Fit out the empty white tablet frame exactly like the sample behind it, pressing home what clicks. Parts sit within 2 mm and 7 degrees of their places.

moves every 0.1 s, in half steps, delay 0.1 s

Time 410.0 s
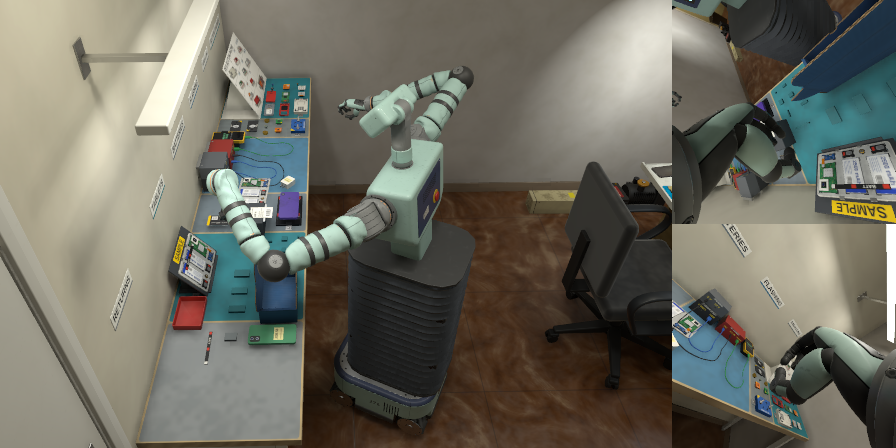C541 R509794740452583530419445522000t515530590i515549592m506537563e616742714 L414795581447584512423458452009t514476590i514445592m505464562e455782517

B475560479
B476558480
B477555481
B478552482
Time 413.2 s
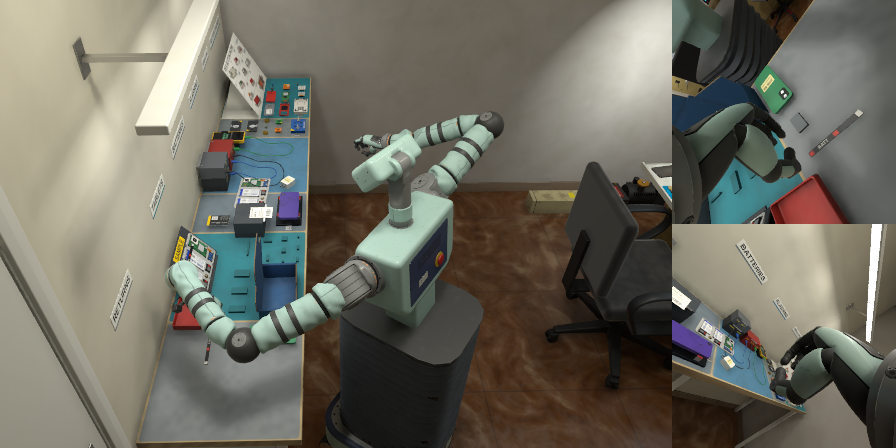C541 R522795683457583536423445533000t515530590i515549592m506537563e624742642 L402843520477597504403477493009t514476590i514445592m505464562e441800470

L492562477489506480500
L495542486493502487500e492506524
L499522493497500494500e495500513
L500510497
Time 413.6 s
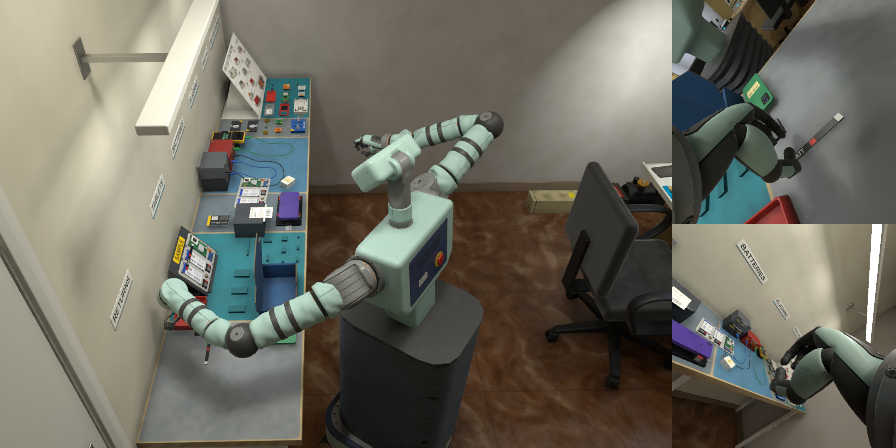C541 R522795683457583536423446533000t515530590i515549592m506537563e624742642 L401854516489599500401489497009t514476590i514445592m505464562e440802475

L500506497500500500500
hold
L501500499
hold
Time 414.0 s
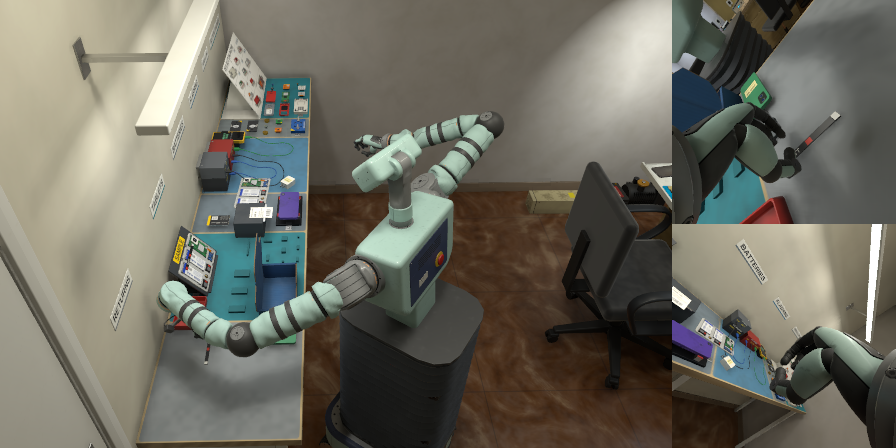C541 R522795683457583536423445533000t515530590i515549592m506537563e624742642 L401855516489599500401489497009t514476590i514445592m505464562e440803476

hold
L501496499
hold
L501498499
L503508494500498500500
L505518490499496499500
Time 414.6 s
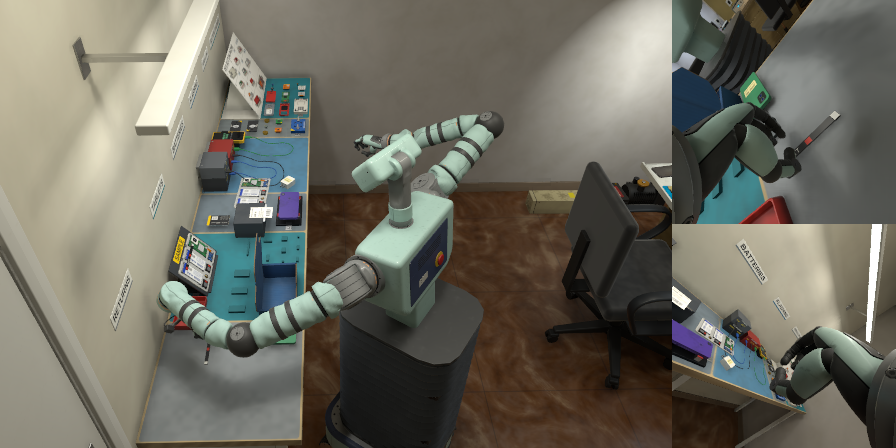C541 R522795683457583536423445533000t515530590i515549592m506537563e624742642 L401856515489599500401489496009t514476590i514445592m505464562e440803476

L503522489
L500520492
L502516496
L503512497
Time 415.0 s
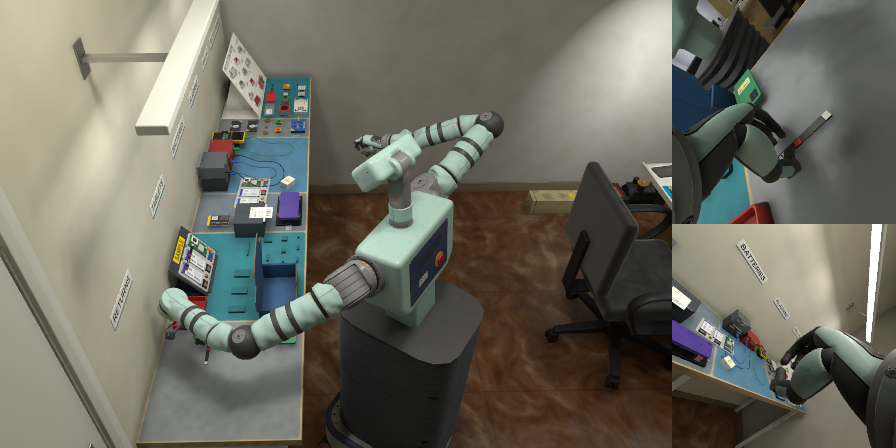C541 R522795683457583536423445533000t515530590i515549592m506537563e624742642 L401861514490599499401490495009t514476590i514445592m505464562e441806476

L501508499
L501504499
hold
hold
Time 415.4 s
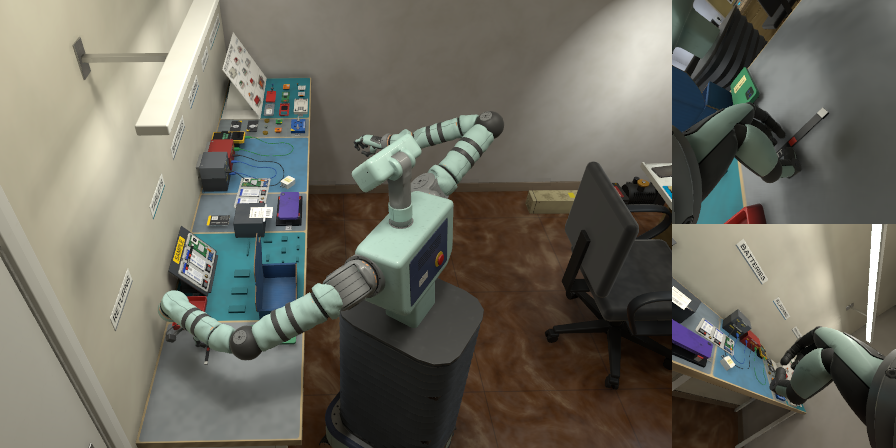C541 R522795683457583536423445533000t515530590i515549592m506537563e624742642 L401863514490599499401490495009t514476590i514445592m505464562e441807476

Lt500498500i500503500
Lt500495500i500505500
hold
Li500505500
Li500505500
Li500505500
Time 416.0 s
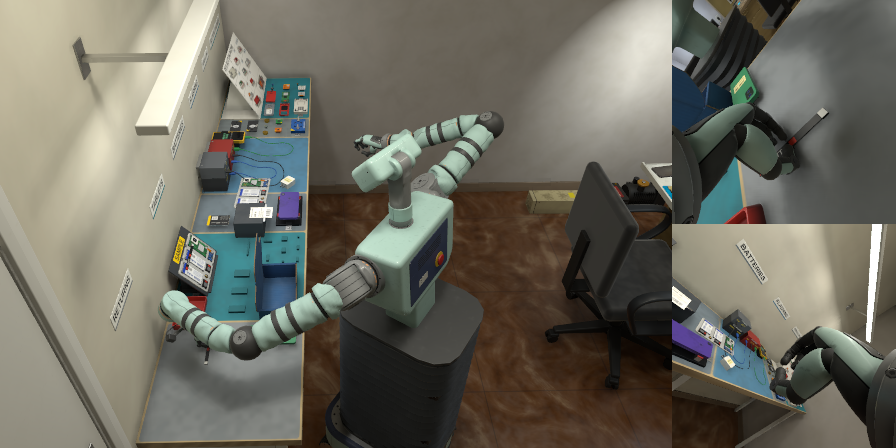C541 R522795683457583536423445533000t515530590i515549592m506537563e624742642 L401863514490599499401489495002t514471590i515451592m505464562e441807476

Lt500498500i501505500
Lt500497500i501505499
Lt500496500
Lt500496500i499500500
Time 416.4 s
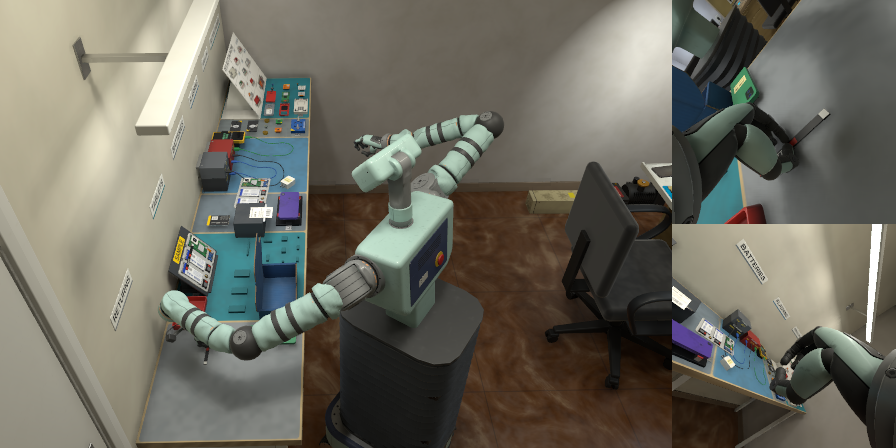C541 R522795683457583536423445533000t515530590i515549592m506537563e624742642 L401863514489599499401489495000t514469590i516456592m505464562e441807476

Lt500496500i499499500
Lt500496500
Lt500501500i500501500
L501492499t501499499i501504498m500500499
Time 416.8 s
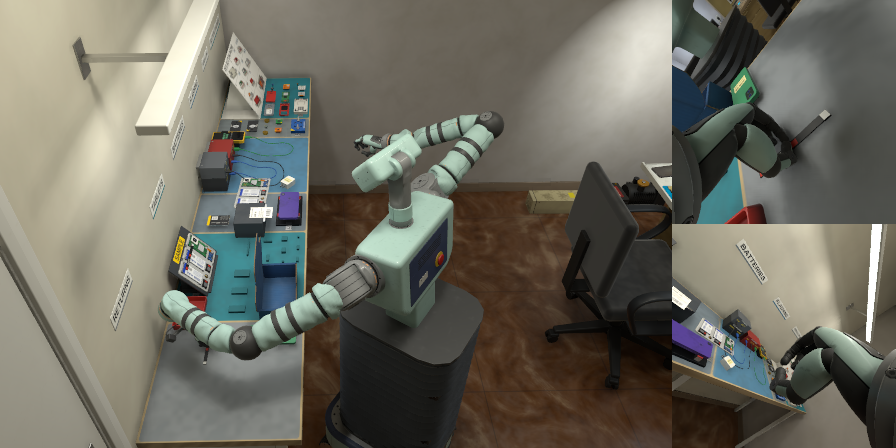C541 R522795683457583536423445533000t515530590i515549592m506537563e624742642 L401863514489599499401489495000t514466590i516455592m505464563e441807476

L501486499t501497498i501506497m500500497
L501482499
L501480499m500500497
L501478499t500498499i500502499m500500497
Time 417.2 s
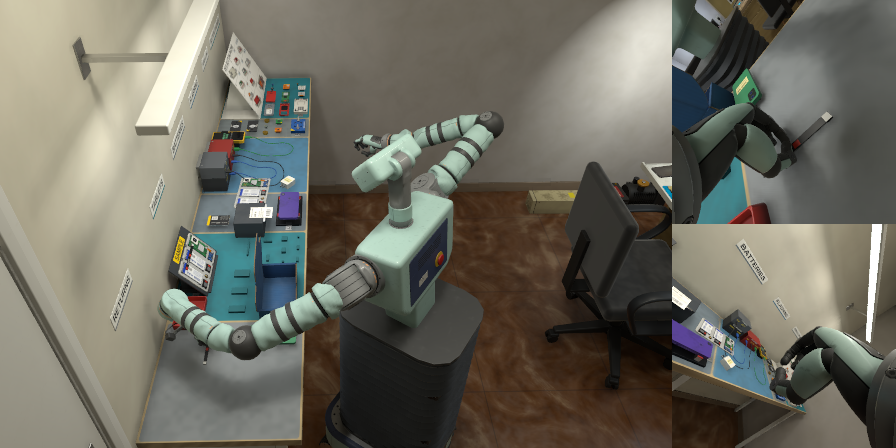C541 R522795683457583536423445533000t515530590i515549592m506537563e624742642 L401860514489599499401489495000t515466590i516458591m506464560e441805475

L503478500
L501478499t500499499i500501499m500500498
L501478499
L501484499
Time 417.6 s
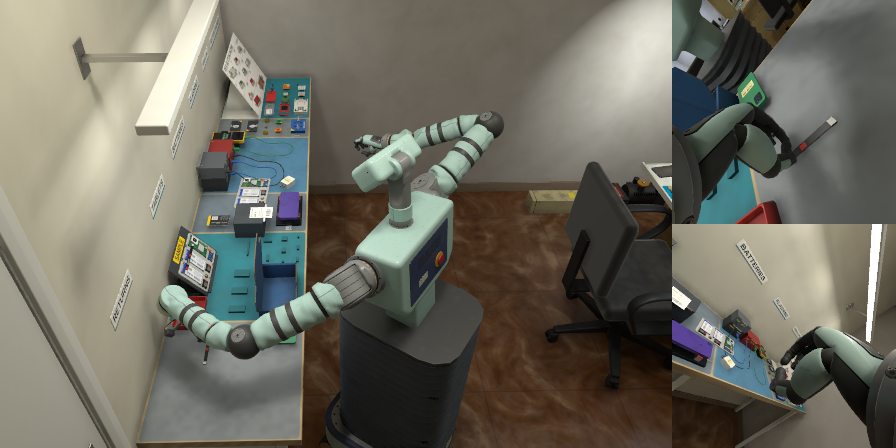C541 R522795683457583536423445533000t515530590i515549592m506537563e624742642 L401856514489599499401489495000t514467590i516457591m506463557e440802474

hold
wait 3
Lm500500501
L501498501
hold
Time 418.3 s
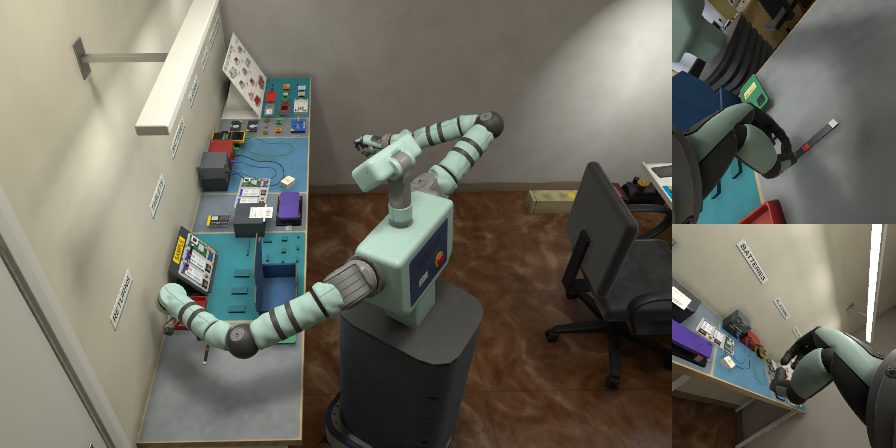C541 R522795683457583536423445533000t515530590i515549592m506537563e624742642 L401855514489599499401489495000t514467590i516457591m506463557e440802474

hold
hold
L501498499t501500500i500500499
L500502497t500504500i499495500m500500502
L499504499t500508501i499490501m500500504
